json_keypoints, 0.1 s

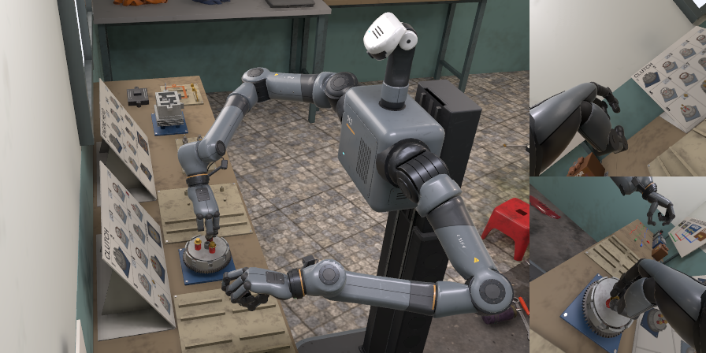R 514 -68 96, -1 5 -100, -7 100 5, 4, tips 16 36 123, 24 55 125, 6 59 125, -13 41 61. L 528 306 198, 64 -12 -75, -74 14 -66, 13, tips 17 -26 108, 26 -67 110, 6 -44 75, -13 -40 67. Base. Camera 731 1221 1154, -23 -80 -55, -97 25 4
{"right": {"points": [514.6, -73.3, 215.7, 514.4, -79.7, 95.3, 512.8, -55.6, 96.4], "thumb": [16.3, 36.4, 123.1], "index": [24.2, 55.2, 124.9], "middle": [5.6, 58.9, 125.1], "ring": [-13.3, 41.3, 60.6]}, "left": {"points": [451.0, 321.1, 288.7, 516.0, 308.6, 187.3, 540.6, 304.0, 209.1], "thumb": [17.2, -25.7, 108.0], "index": [25.8, -67.0, 109.5], "middle": [5.6, -43.8, 75.0], "ring": [-13.1, -40.1, 66.7]}, "base": [0.0, 0.0, 0.000]}

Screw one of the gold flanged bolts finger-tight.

{"right": {"points": [511.7, -73.9, 214.5, 510.2, -76.9, 94.2, 515.8, -57.7, 95.3], "thumb": [18.5, 50.2, 118.2], "index": [23.3, 47.5, 121.6], "middle": [5.6, 50.8, 120.9], "ring": [-13.3, 41.5, 59.1]}, "left": {"points": [451.3, 321.4, 288.5, 516.3, 308.9, 187.0, 541.0, 304.3, 208.8], "thumb": [17.2, -25.8, 108.0], "index": [26.0, -67.1, 109.5], "middle": [5.6, -43.8, 75.1], "ring": [-13.3, -40.1, 65.9]}, "base": [0.0, -0.1, 0.000]}
